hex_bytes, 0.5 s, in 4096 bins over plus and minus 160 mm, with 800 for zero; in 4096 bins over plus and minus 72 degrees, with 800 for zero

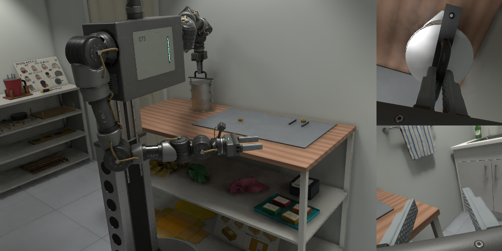R 224 506 1264, 100 0 2, 2 0 -100, 64. L 47 397 2227, 0 100 0, 59 0 81, 10. Base. Camera 1438, -2 32 95, 100 7 0

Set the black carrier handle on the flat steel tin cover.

8008008008008008006BB8007F78857EC7FF800FFF800800800
